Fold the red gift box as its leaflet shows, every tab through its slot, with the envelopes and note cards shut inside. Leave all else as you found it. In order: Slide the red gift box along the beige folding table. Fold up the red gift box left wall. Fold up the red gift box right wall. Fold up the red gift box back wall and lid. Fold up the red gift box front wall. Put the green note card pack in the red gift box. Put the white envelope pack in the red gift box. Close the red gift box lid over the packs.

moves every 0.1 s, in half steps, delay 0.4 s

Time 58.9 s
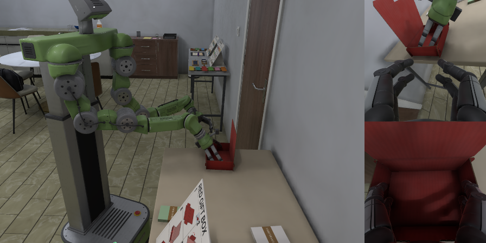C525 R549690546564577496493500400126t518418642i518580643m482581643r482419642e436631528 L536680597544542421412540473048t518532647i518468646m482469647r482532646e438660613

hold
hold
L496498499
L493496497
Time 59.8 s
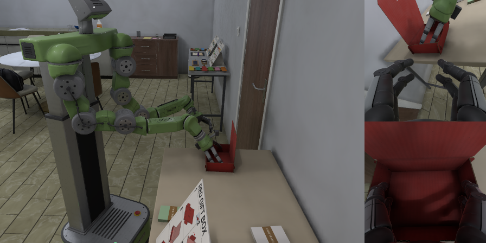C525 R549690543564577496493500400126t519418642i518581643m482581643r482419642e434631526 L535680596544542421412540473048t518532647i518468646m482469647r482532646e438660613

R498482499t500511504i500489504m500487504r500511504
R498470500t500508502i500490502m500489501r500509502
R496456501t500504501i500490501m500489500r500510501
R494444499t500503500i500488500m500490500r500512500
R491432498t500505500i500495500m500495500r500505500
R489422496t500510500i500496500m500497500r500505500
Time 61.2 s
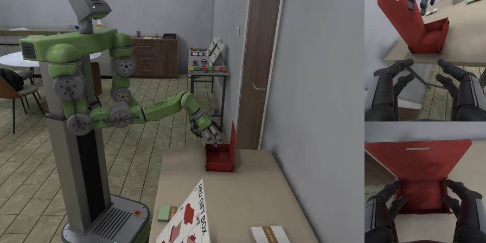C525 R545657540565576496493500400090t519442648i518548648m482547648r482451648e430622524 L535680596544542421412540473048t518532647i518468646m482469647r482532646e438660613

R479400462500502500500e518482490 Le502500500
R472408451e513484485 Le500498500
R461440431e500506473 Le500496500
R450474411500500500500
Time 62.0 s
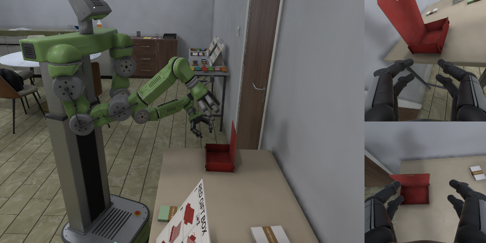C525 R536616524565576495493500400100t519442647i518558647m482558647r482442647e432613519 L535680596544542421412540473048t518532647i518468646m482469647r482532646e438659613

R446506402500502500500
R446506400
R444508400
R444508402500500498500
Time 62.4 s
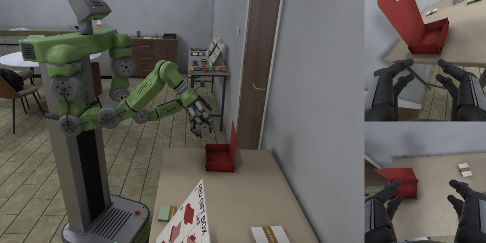C525 R525616503566575495492501400100t519442647i518558647m482558647r482442647e423617510 L535679596544542421412540473048t518532647i518468646m482469647r482532646e438659613

R444510404
R447516408
R455542422498502500500
R465572438
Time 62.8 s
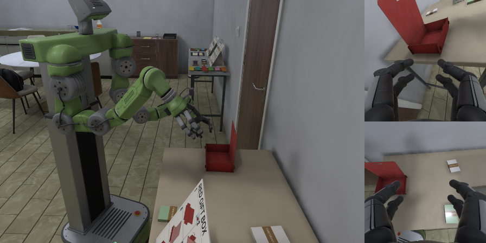C525 R513617482567574495492501400100t519442647i518558647m482558647r482442647e417621503 L535680596544542421412540473048t518532647i518468646m482469647r482532646e438659613

R473592457500502498500
R480602468
R483604471
R483604473
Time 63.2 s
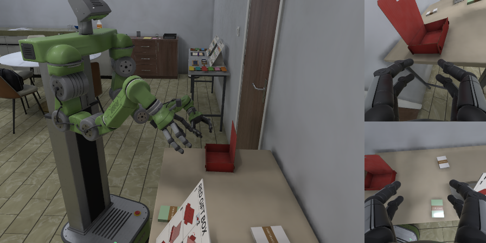C525 R503622462568573495492500400100t519442647i518558647m482558647r482442647e410625497 L535679596544542421412540473048t518532647i518468646m482469647r482532646e438659613

R481604474
R481606474
R483604473
R484598475
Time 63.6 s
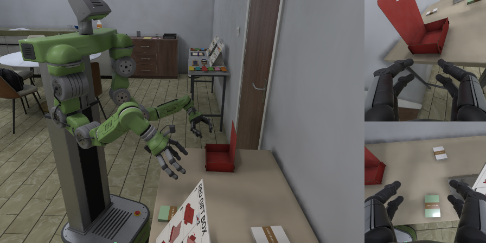C525 R498643454568573495491501400100t519442647i518558647m482558647r482442647e403636499 L535679596544542421412540473048t518532647i518468646m482469647r482532646e438659613

R488560484
hold
hold
R499498502
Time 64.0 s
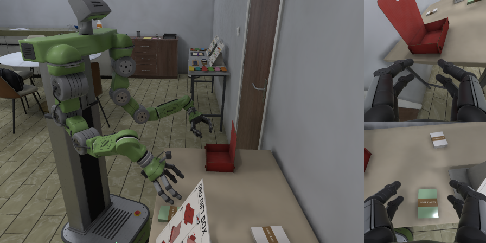C525 R495666448568573495491501400100t519442647i518558647m482558647r482442647e398644501 L535679596544542421412540473048t518532647i518468646m482469647r482532646e438659613

hold
Re507542494
Re507542494
R500500502
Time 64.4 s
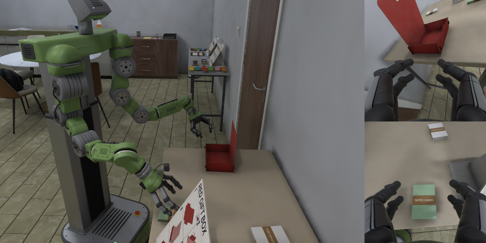C525 R494674446568573494491500400100t519442647i518558647m482558647r482442647e397646502 L535679596544542421412540473048t518532647i518468646m482469647r482532646e438659613

Re507542494
Re507542494
Re507542494
Re507542494
hold
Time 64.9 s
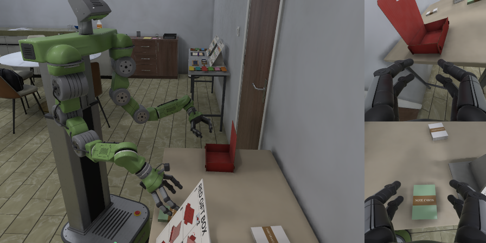C525 R494674447568573494491500400100t519442647i518558647m482558647r482442647e397646502 L535680596544542421412540473048t518532647i518468646m482469647r482532646e438659613

hold
R499522502t500505500i500495500m500495500r500505500
R501546504t500510500i500489501m500489501r500511501
R501550506t500503500i500498500m500498500r500502500
R501542504t500502500i500494500m500494500r500507500
R500534502t500511500i500481499m500481499r500519499
R498528500t500498500i500499500m500499500r500501500
R498524500t500495500i500508500m500508500r500492500
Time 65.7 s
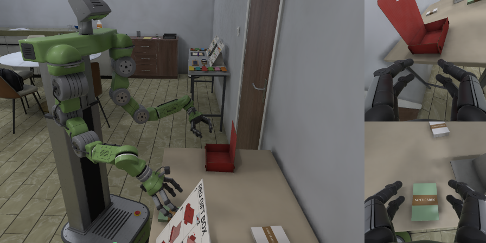C525 R494679447568573494491501400090t519447647i518553647m482553647r482447647e396648502 L535680596544542421412540473048t518532647i518468646m482469647r482532646e438659613

R498522500
R498512500
R496506501
hold
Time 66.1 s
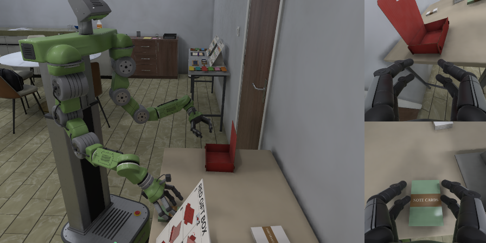C525 R495687448568573494491500400071t519454647i518541647m482541647r482459647e396650503 L535680596544542421412540473048t518532647i518468646m482469647r482532646e438659613

hold
Rt500505500i500498500m500499500r500502500
Rt500510500i500492500m500493500r500508500
Rt500512500i500489500m500489500r500511500
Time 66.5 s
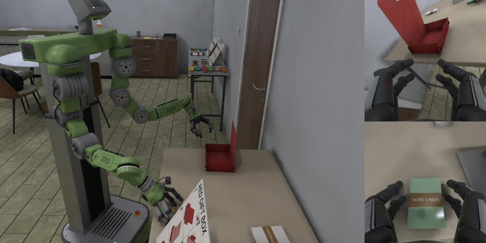C525 R495689448568573494491500400090t519447647i518553647m482552647r482448647e395651503 L535680596544542421412540473048t518532647i518468646m482469647r482532646e438659613

Ri500489500m500488500r500512500
Rt500505500i500496500m500489500r500511500
Rt500503500i500495500m500495500r500505500
Rt500499500i500499500m500499500r500501500
Rt500505499i500490499m500489499r500511499
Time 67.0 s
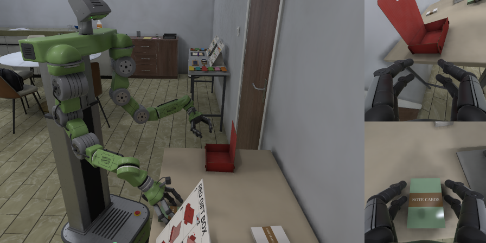C525 R495689448568573494491500400074t519456647i518546647m482548647r482452647e395651503 L535680596544542421412540473048t518532647i518468646m482469647r482532646e438659613

Rt500515497i500477495m500475496r500525496
Rt500524494i500465490m500461491r500538491
R498504500t500496501i500507501m500494500r500505500
R498490500m500493500r500506500
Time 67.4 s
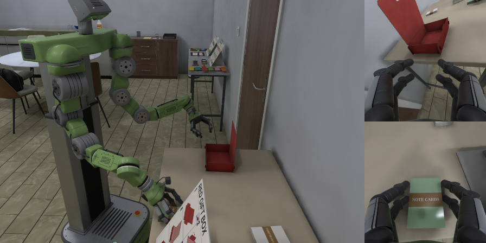C525 R495689448568573494491500400063t519461647i518540647m482544647r482457647e396651503 L535680596544542421412540473048t518532647i518468646m482469647r482532646e438659613

R498474500m500492500
R498448499m500490500r500509500
R501434504m500489500r500510500
R516440531m500488500r500511500
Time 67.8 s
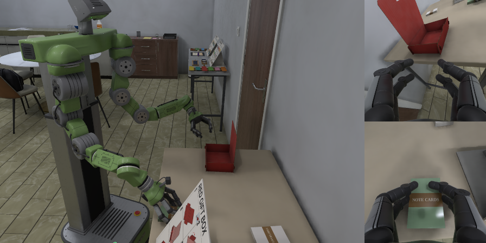C525 R495690448568573494491500400023t519477644i518516642m482542646r482458646e396651503 L535680596544542421412540473048t518532647i518468646m482469647r482532646e438659613

R535456560m500487499r500513499
R546474580r500514499
R551486587m500486498r500515498
R552494588m500485498r500516498
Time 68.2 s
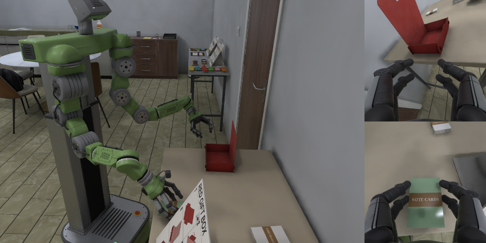C525 R495680448568573494491500400057t519463647i518537646m482542647r482457647e396648503 L535679596544542421412540473048t518532647i518468646m482469647r482532646e438659613

R552494590m500484498r500517498
R550494591m500483498r500518498
R550494591500498498500m500482497
R552494588m500481497r500519497
